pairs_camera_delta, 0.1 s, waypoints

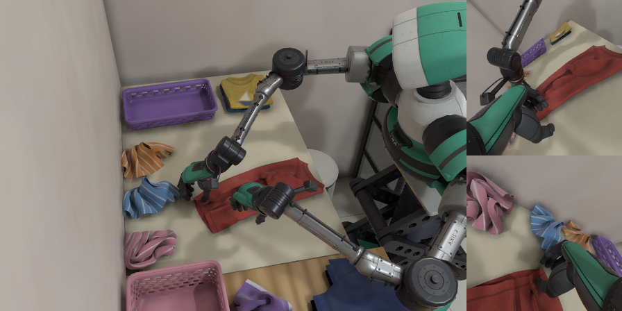R -109 121 1306, 1 72 69, -97 -17 19, 29, tips 15 25 124, 21 69 125, 4 69 125, -12 68 122, -28 70 109. L 54 148 1167, -5 66 75, 44 69 -58, 35, tips 15 -22 124, 21 -72 125, 4 -72 125, -12 -72 122, -28 -74 109. Base. Camera 1772, 0 -72 -69

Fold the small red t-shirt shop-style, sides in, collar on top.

R: position x=+2 y=+3 z=+2 rotation rx=+0.2 ry=+0.0 rz=+0.0 grip=-7 thumb thumb_x=+0 thumb_y=+3 thumb_z=+0 index index_x=+0 index_y=-2 index_z=+0 middle middle_x=+0 middle_y=-1 middle_z=+0 ring ring_x=+0 ring_y=-1 ring_z=+0 little little_x=+0 little_y=-1 little_z=+0 | L: position x=+0 y=+0 z=+1 rotation rx=-0.3 ry=+0.8 rz=+0.3 grip=-1 thumb thumb_x=+0 thumb_y=+0 thumb_z=+0 index index_x=+0 index_y=+0 index_z=+0 middle middle_x=+0 middle_y=+0 middle_z=+0 ring ring_x=+0 ring_y=+0 ring_z=+0 little little_x=+0 little_y=+0 little_z=+0 | base forward=+0 left=+0 turn_left=+0.0
